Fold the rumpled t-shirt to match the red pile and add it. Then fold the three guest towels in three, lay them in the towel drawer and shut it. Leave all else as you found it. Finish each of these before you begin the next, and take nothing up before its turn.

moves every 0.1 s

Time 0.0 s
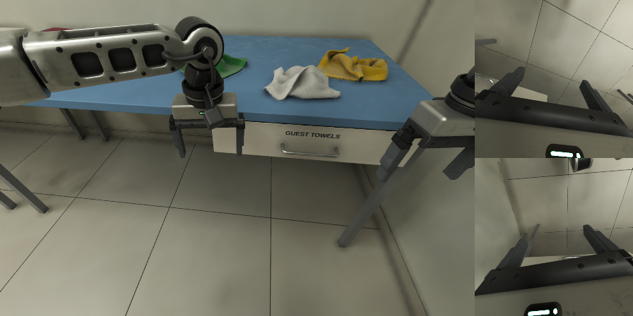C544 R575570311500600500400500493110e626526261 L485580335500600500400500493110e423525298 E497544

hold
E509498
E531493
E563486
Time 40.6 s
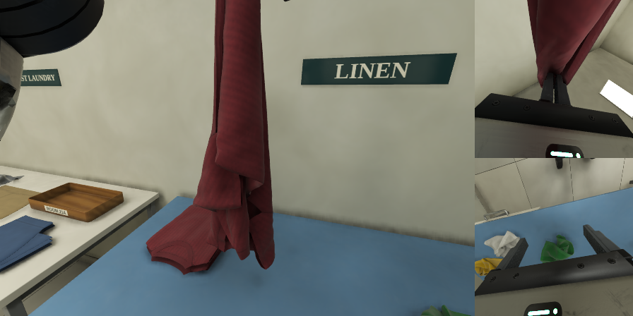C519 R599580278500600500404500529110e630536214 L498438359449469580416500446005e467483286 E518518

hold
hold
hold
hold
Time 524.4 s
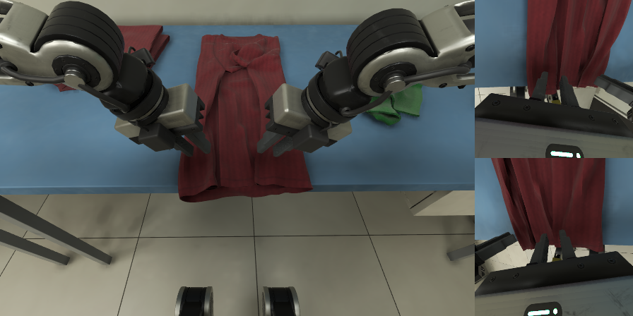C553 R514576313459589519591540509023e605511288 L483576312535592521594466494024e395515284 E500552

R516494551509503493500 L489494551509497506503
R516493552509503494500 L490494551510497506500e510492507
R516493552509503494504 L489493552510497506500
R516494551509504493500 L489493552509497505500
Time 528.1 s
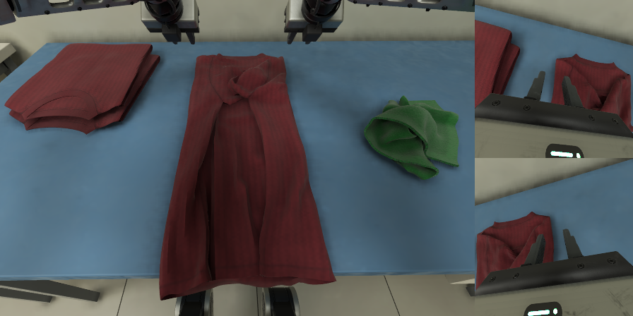C553 R538564397499574567600500502036e581513303 L464564396500574567600500501034e422515301 E500552

L508501499499504498500
L511502498499506497500
L516502497498509496500e500500500
L521501497499511494500e501500501
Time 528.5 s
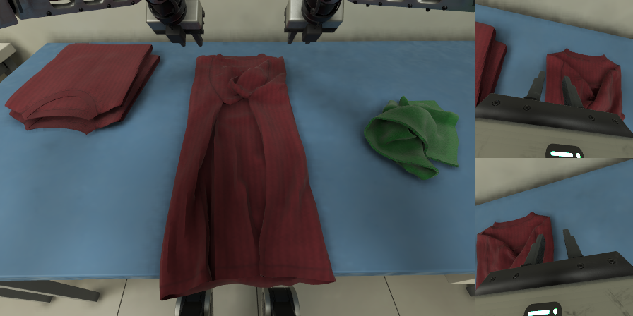C553 R538564397499574567600500502036e581513303 L470565395511576564599494490034e422516301 E500552

L525499497500512493500e501502501
L527497496500514492500e500502500
L530493496502515490500e500500500
L532489497504515489500e501502501
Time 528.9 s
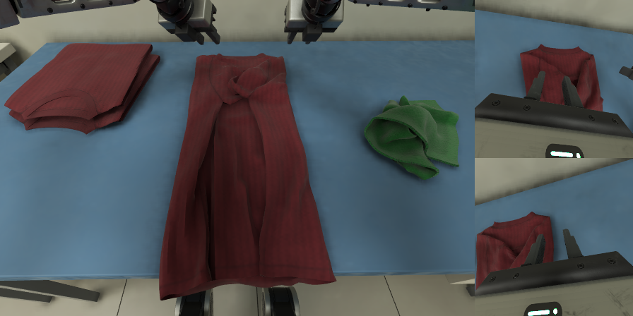C553 R538564397499574567600500502036e581513303 L483562394535571561593482469034e422516301 E500552

L532485499506515488500e501504501
L531480501508514486500e501503501
L528474503510512485500e500503500
L524469505513509485500e500506502
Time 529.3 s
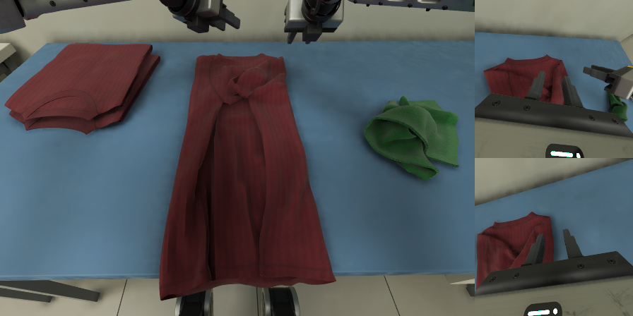C553 R538564397499574567600500502036e581513303 L496552395560552561580469448034e423518302 E500552

L519467509515506486500e500505500
L511465513517502486500e500506501
L503464516517498487500e500505501
L495465519516493488500e500503500
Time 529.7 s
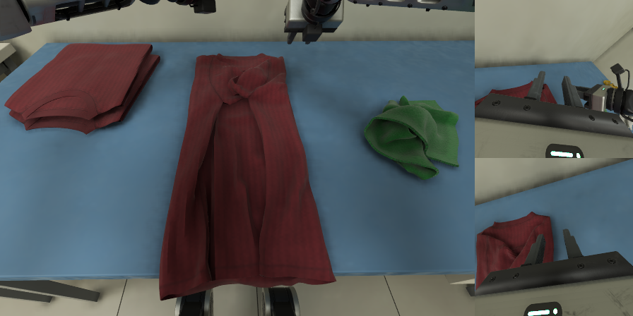C553 R538564397499574567600500502036e581513303 L499537401568523570573469439034e423520302 E500552

L487469521516489490500e500505501
L479475523514486493500
L471483525510483496500e501506501
L468490523506481498500e502505502
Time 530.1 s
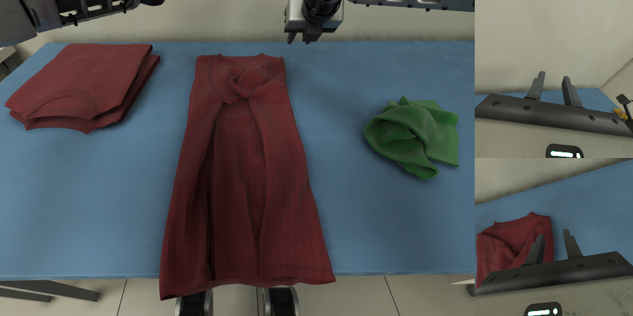C553 R538564397499574567600500502036e581513303 L489527412551503586583472452034e424521302 E500552

L465499521502480501500e501505501
L462508518499479504500e501504501
L463517514495480506500e502505502
L466523510491483507500e501504500
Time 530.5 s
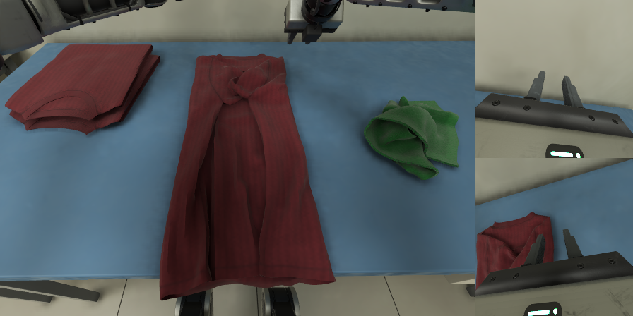C553 R538564397499574567600500502036e581513303 L472532419522509597595477481034e424524303 E500552

L469528505488485507500e501503500
L472532500485488508500e500503500
L477533496483491508500e501503501
L482534493483493508500e502504501
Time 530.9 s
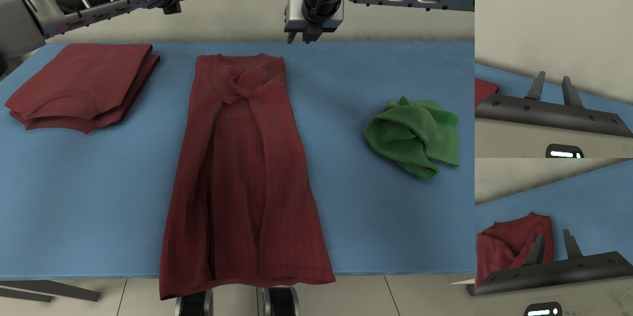C553 R538564397499574567600500502036e581513303 L461544418505530595599485500034e424525303 E500552

L488533490483496508500e502503500
L491530488483499507500e501502500
L494527487484501505500
L497524487486501504500
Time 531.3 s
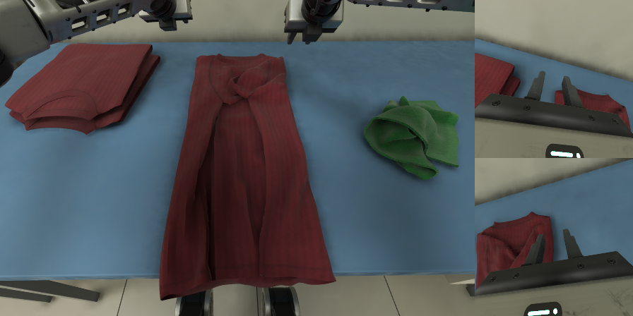C553 R538564397499574567600500502036e581513303 L457559412498556583600496505034e424527303 E500552

L499520487488502503500
L500516489490503502500
L500512491492502502500
L501508494494501501500
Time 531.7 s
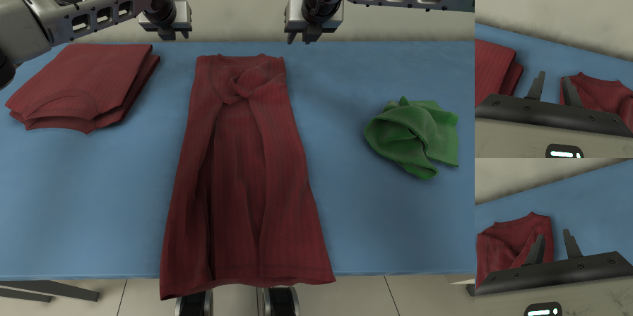C553 R538564397499574567600500502036e581513303 L457566408498567574600500502034e424527303 E500552

L501504497497501501500
hold
hold
L499500500
hold
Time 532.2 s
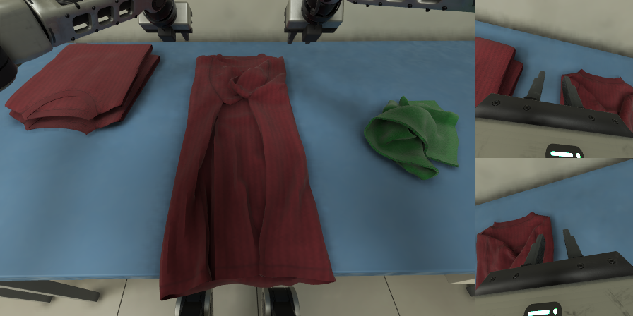C553 R538564397499574567600500502036e581513303 L457566407499568573600500502034e425527303 E500552

L500500500
R499500500500499500500
R495501499499498501500
R491502499499496502500
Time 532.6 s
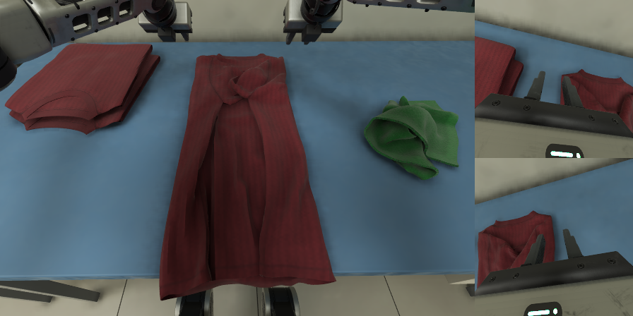C553 R537564397497575567600501503036e581513303 L457566407498568573600500502034e425527303 E500552

R486502499499493504500
R481501498499491505500e499500500
R477499497499489506500e498498500
R472497497500487507500e498501501
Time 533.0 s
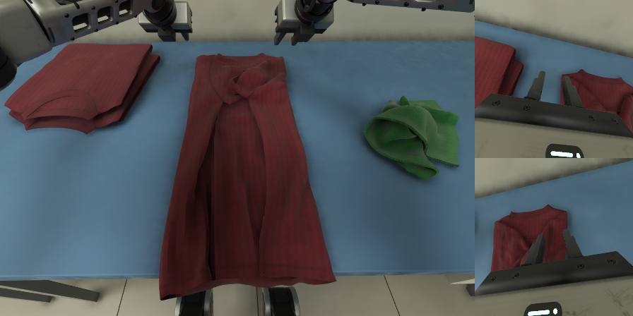C553 R528564396481575564598509519036e580513303 L457566407499568573600500502034e425527303 E500552

R469496497501486509500e498503502
R467492498503485510500e498502501
R466487499505485511500e498503501
R465482500507486513500e498505502
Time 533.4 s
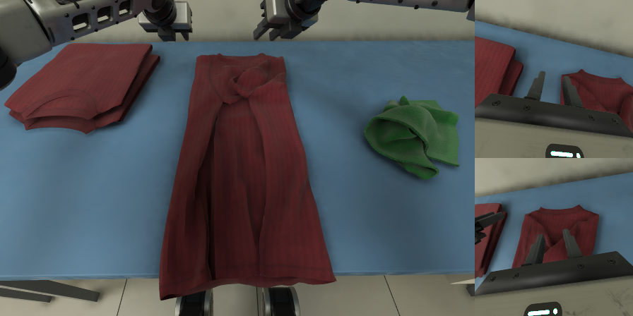C553 R513560395455566560588523541036e579514304 L457566407499568573600500502034e425527303 E500552

R466478502509487514500e498504501
R470473504512489514500e498505502
R475469508514492514500e498505501
R481466511516496514500e497504502
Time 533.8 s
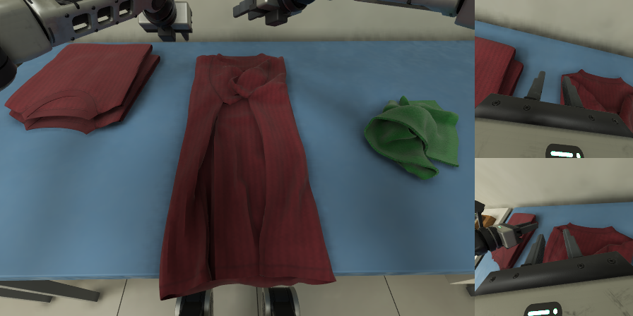C553 R500547397434543562575531558036e578517304 L457566407498568573600500502034e425527303 E500552

R488464514517500513500e498504501
R497465517517504512500e498506502
R505468520516508511500e498506501
R513473522514512508500
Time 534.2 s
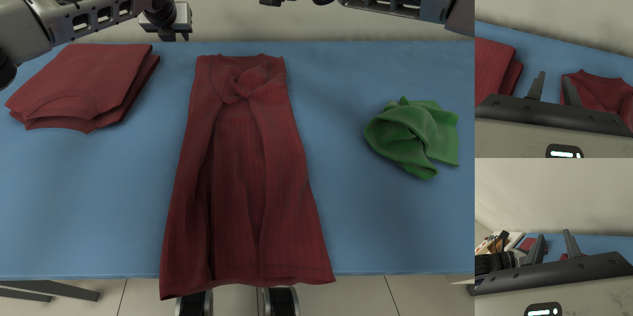C553 R500532406435514575575530559036e576518305 L457566407498568573600500502034e425527303 E500552

R520478523512515505500e497506502
R525486522509517503500e497507502
R530496521504519500500e497507502
R533503519501520498500e497504501
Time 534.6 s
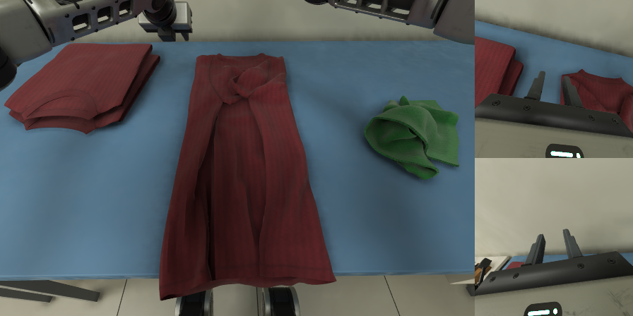C553 R512527416458504591588527540036e575521306 L457566407498568573600500502034e425527303 E500552

R534513515497520495500e497506502
R532520511492518494500e497507502
R529526507489516493500e496503501
R525530502487513492500e496504502
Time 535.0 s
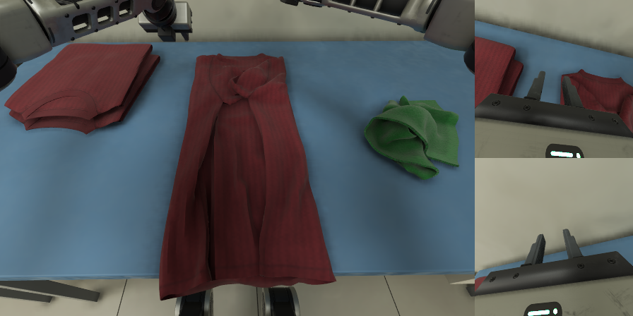C553 R525537420484518597597520512036e574523306 L457566407498568573600500502034e425527303 E500552

R520532497484510492500e497504501
R517534494483507492500e497502501
R512533491483505492500e497503500
R509531488483503493500e497503501
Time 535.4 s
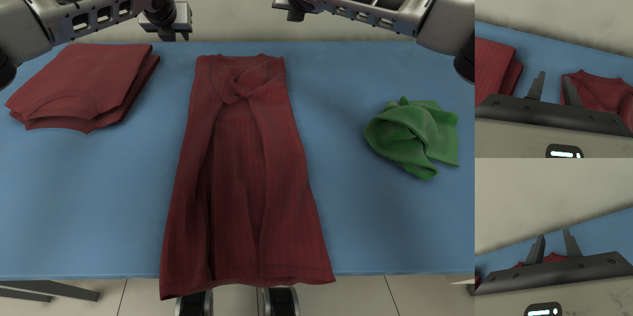C553 R532552417497544590600509498036e572525307 L457566407499568573600500502034e425527303 E500552

R505529487484500494500e498504501
R502525487485499495500
R500522487487498497500
R499517489489498498500
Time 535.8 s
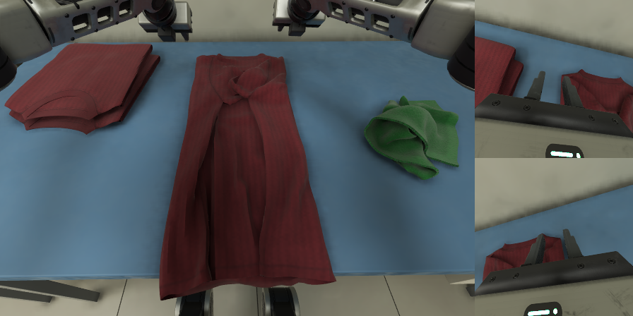C553 R533562412499560580600503499036e572526307 L457566407499568573600500502034e425527303 E500552

R499513491491498498500
R499509493494498498500
R500506495497499499500
R500502498
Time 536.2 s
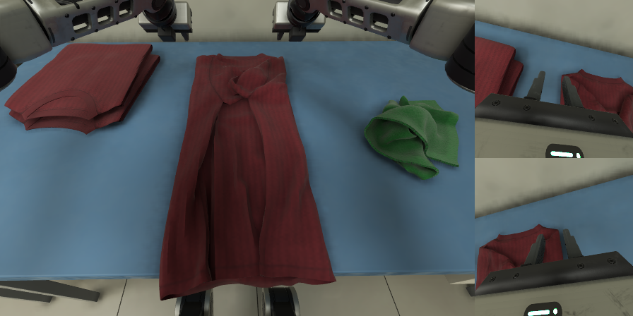C553 R533566408499568573600500501036e572526307 L457566407499568573600500502034e425527303 E500552

R500500500499500500500
hold
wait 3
R500500499
hold
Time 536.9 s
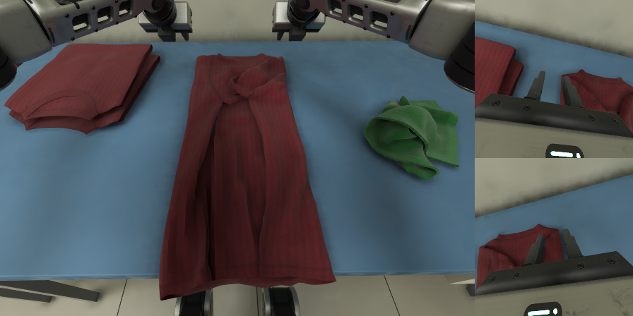C553 R533566408499568573600500501036e571526307 L457566407499568573600500502034e425527303 E500552

hold
hold
R499513505501500500497 L510513505
R499526510502499500494 L520526510501500500497
